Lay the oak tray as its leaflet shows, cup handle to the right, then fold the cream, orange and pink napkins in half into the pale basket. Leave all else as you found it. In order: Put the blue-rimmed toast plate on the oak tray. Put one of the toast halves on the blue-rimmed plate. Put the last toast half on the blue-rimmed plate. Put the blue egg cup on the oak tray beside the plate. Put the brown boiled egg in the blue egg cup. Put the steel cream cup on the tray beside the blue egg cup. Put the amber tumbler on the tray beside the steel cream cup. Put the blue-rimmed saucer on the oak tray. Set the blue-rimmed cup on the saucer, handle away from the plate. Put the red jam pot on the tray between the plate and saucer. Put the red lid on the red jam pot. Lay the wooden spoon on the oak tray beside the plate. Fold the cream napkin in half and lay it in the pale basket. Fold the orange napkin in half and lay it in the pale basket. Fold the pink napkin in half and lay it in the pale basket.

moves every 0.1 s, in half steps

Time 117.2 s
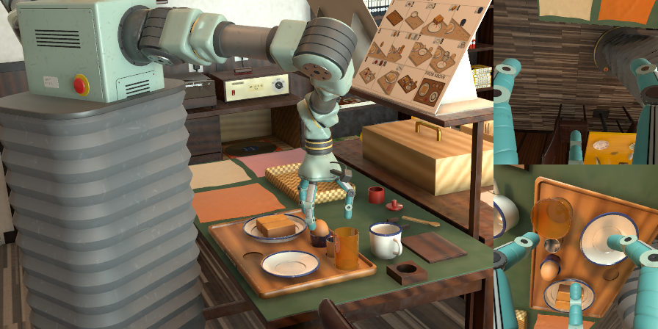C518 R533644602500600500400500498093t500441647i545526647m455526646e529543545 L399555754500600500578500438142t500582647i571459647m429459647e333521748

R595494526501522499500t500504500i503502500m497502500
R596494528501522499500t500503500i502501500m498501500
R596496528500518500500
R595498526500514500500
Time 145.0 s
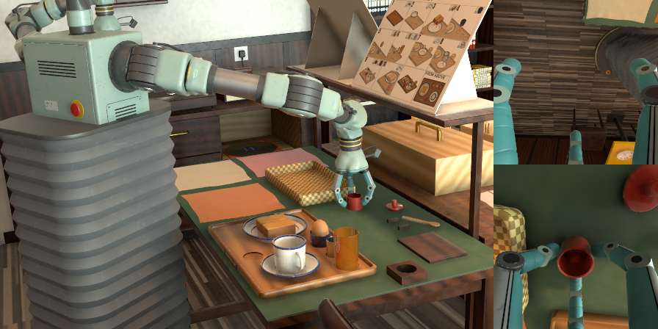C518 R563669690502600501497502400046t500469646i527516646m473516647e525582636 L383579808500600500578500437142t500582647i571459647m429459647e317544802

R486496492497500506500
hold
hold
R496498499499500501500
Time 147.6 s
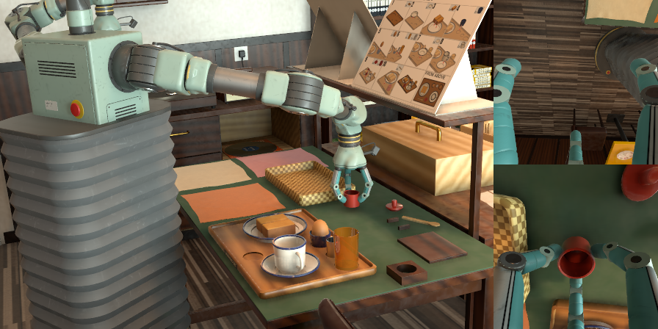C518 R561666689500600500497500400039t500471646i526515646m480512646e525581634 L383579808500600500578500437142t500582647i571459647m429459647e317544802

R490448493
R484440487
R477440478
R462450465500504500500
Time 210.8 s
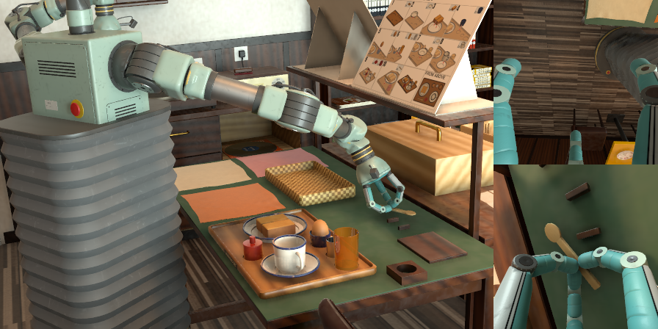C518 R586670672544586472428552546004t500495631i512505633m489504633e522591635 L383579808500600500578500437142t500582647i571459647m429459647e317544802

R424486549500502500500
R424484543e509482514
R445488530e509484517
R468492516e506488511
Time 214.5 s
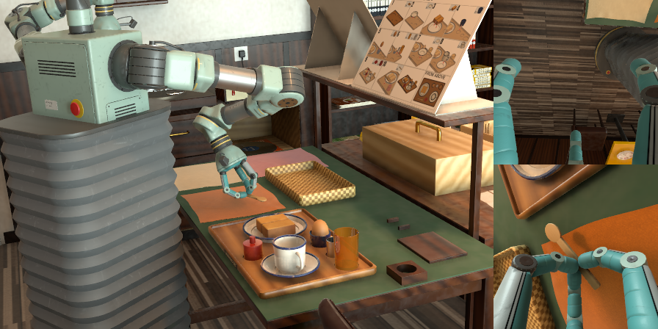C518 R490665701542585470431552550004t500495631i512505633m489504633e519586683 L383579808500600500578500437142t500582647i571459647m429459647e317544802

R470502502
hold
hold
hold
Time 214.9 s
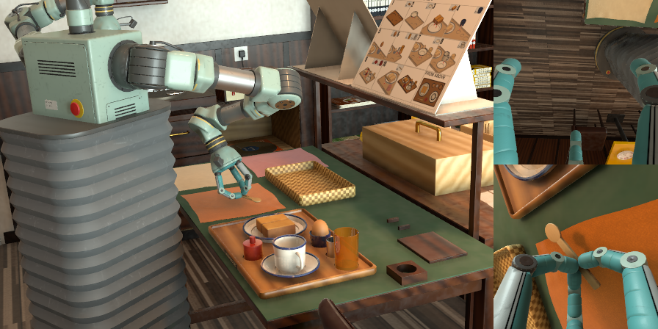C518 R487666701542586470431552550004t500495631i512505633m489504633e517587686 L383579808500600500578500437142t500582647i571459647m429459647e317544802

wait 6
B501503497
B503510487
B507521472
B511533457
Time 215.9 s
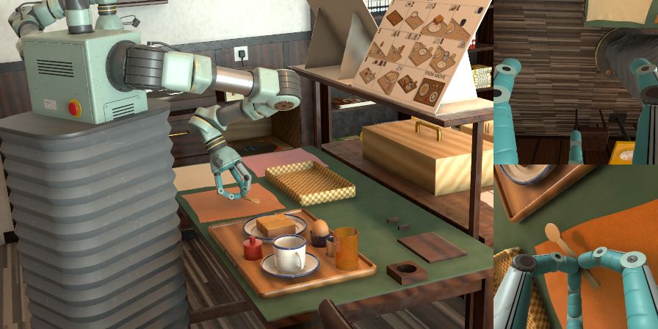C518 R486666700541586469432551553004t500495631i512505633m489504633e515587685 L386578810500600500575500434142t500582647i571459647m429459647e320544808

B514542445
B517550436
B519555428
R500498497 B521558424
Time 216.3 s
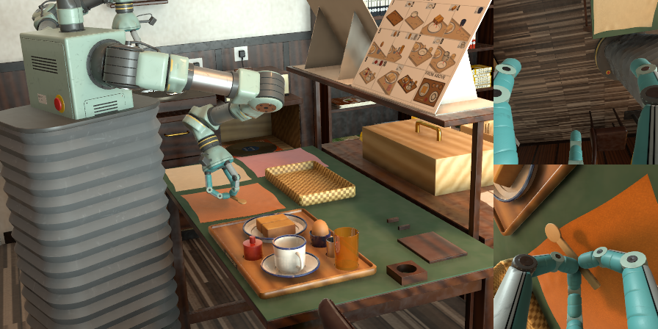C518 R478666701535586462443552564004t500495631i512505633m489504633e504587680 L399579828500600500563500422142t500582647i571459647m429459647e333544836

B521557423
B520556426
B519551431
B516545440
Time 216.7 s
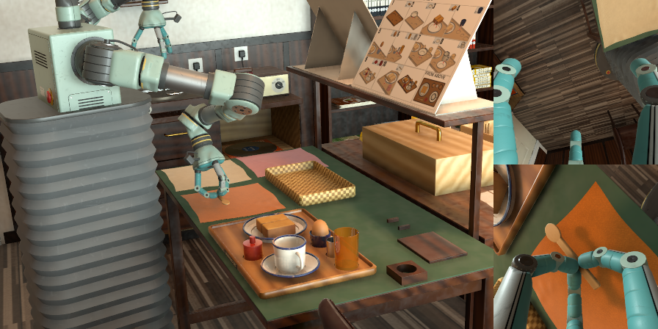C518 R469666703526585455458552574004t500495631i512505633m489504633e490587676 L419579844500600500544500410142t500582647i571459647m429459647e357544865

B513537451
B508527465
B505515480
hold
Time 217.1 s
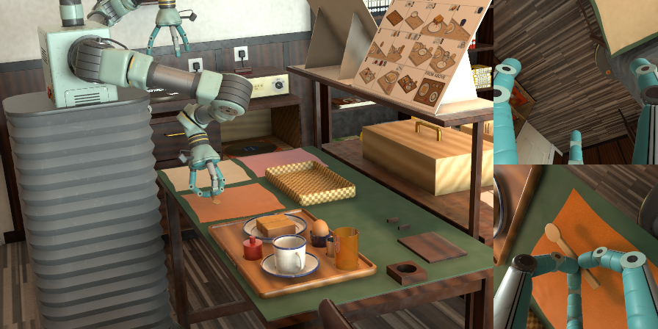C518 R465666705521585452466552578004t500495631i512505633m489504633e483587675 L430580850500600499534500406142t500582647i571459647m429459647e371544878

hold
hold
hold
hold
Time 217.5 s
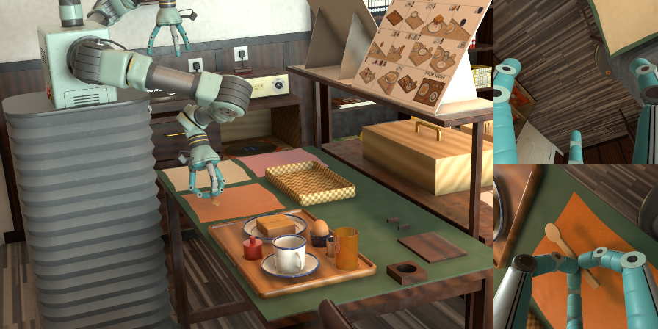C518 R465666704521586453466552579004t500495631i512505633m489504633e483587676 L430579849500600500534500406142t500582647i571459647m429459647e371544878

hold
hold
hold
hold
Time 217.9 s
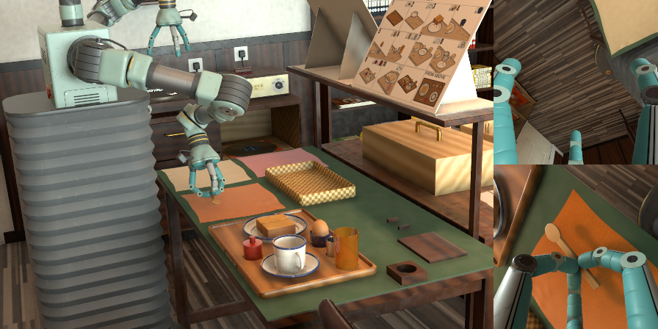C518 R465666705521585452466552578004t500495631i512505633m489504633e483587676 L430579850500600500534500406142t500582647i571459647m429459647e370544878

hold
hold
hold
R500498492
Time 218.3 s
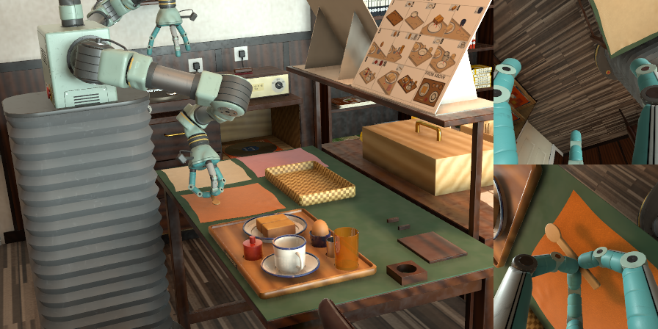C518 R465666705521586453466552579004t500495631i512505633m489504633e483587676 L430579850500600500534500406142t500582647i571459647m429459647e370544878

R503496480
R504496467503498500500
R507496459
R508496449504498501500
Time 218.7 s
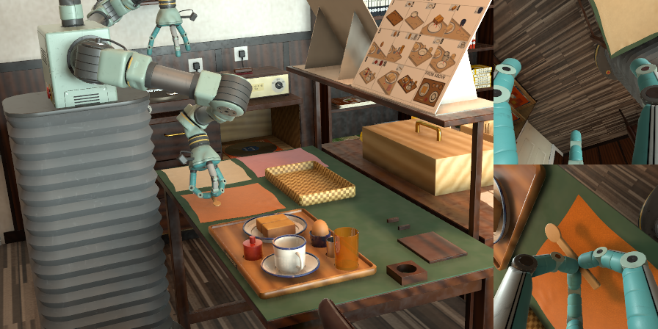C518 R466665701521586453466551579004t500495631i512505633m489504633e483586671 L430579850500600500534500406142t500582647i571459647m429459647e370544878

R510496442e490480436
R512494431504498501500e487468428
R514494424504496501500e484460422
R515494416504496501500e478456414
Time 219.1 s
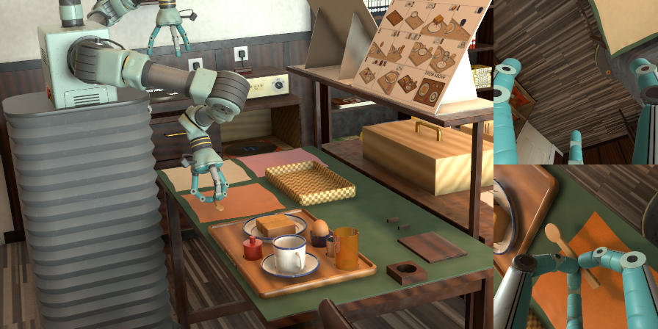C518 R468665691521587455464549579004t500495631i512505633m489504633e481582660 L430579850500600500534500406142t500582647i571459647m429459647e370544878

R515494411504496501500e473452408
R515494408504496501500e467450408
R515494408504496501500e461450405
R515494408507498501500e453452408
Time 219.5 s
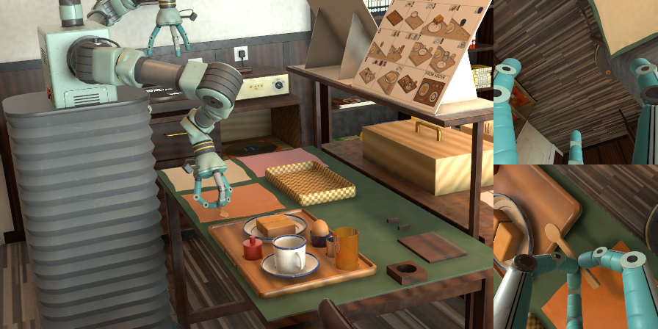C518 R471664677521588458462547580004t500495631i512505633m489504633e476574645 L430579849500600500534500406142t500582647i571459647m429459647e370544878

R516496409508498500500e446454407
R515498408510500499500e439456408
R515500408511500500500e427462406
R514500412513500499500e419474409
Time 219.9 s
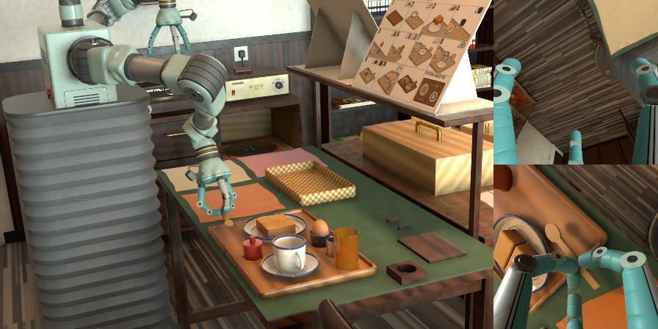C518 R474664662521590463461543582004t500495631i512505633m489504633e466567630 L430579849500600500534500406142t500582647i571459647m429459647e371544878

R514500418510500499500e410490409
R512502428510500499500e409506419
R511500435508500497500e412512430
R510500445507500499500e423512444
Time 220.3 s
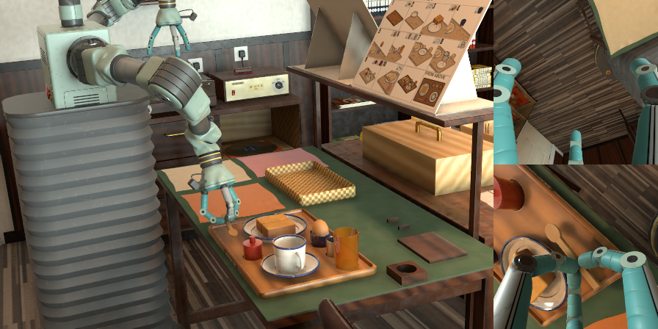C518 R477665650521592468462538584004t500495631i512505633m489504633e452567615 L430579849500600500534500406142t500582647i571459647m429459647e371544878

R507498453507498499500
R505498463
R503498472
R503498483501500499500
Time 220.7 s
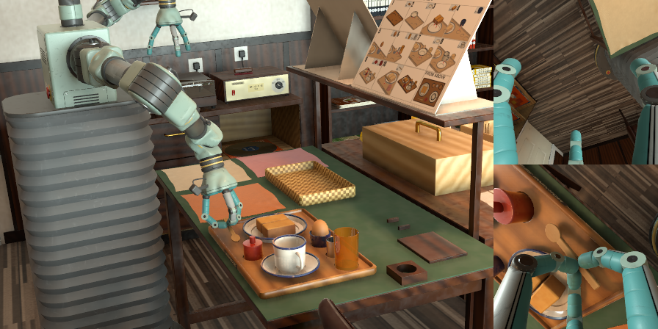C518 R478665644522593471461535585004t500495631i512505633m489504633e443568609 L430579849500600500534500406142t500582647i571459647m429459647e371544878

hold
hold
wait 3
R496496501
hold
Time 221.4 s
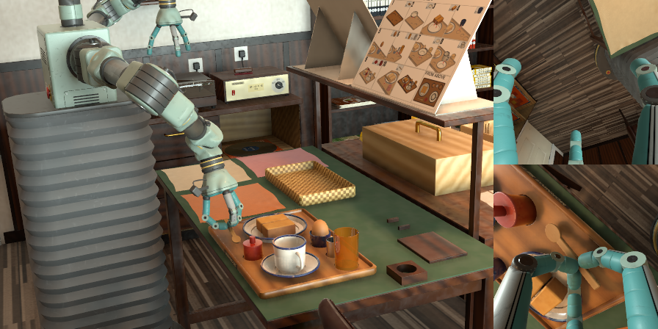C518 R478665643522593471461535585004t500495631i512505633m489504633e442568609 L430579849500600500534500406142t500582647i571459647m429459647e371544878

hold
hold
R499500499
R500502494
R501506493e494506497
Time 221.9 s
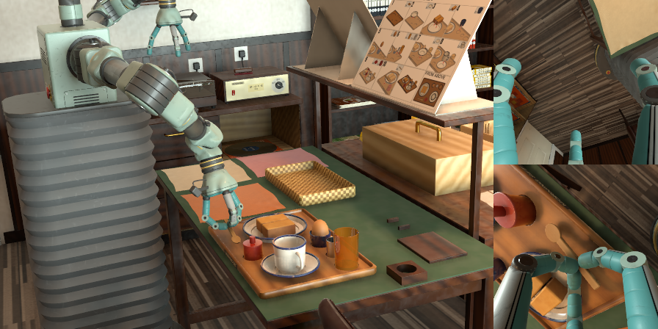C518 R478666642522593471461535585004t500495631i512505633m489504633e442568609 L430579849500600500534500406142t500582647i571459647m429459647e371544878

R503506491
R501508490
R504508490
R503510491
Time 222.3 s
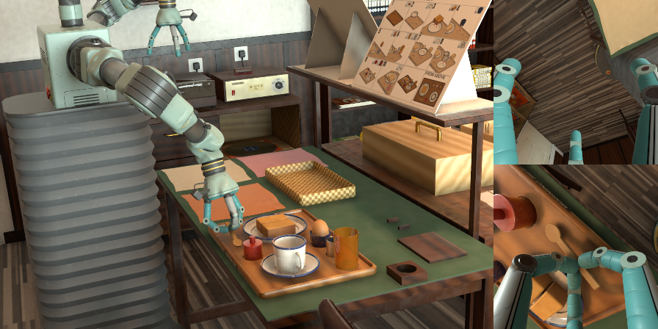C518 R479667641522593471461535585004t500495631i512505633m489504633e441569608 L430579849500600500534500406142t500582647i571459647m429459647e371544878

R500510494
R499508499
R499504499
R499502499
